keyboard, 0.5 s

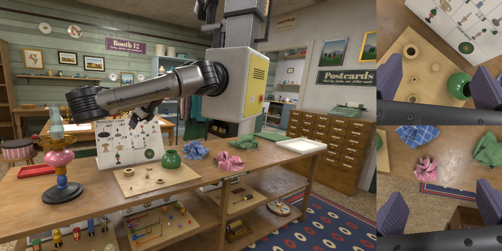R 186 -63 1402, 0 100 0, 58 0 81, 94. L -238 211 934, -46 76 46, 49 -21 85, 94. Base. Camera 524, 1 23 97, 100 -6 0

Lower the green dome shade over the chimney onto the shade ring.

L> d82 f64 w50 i5 e6 j15
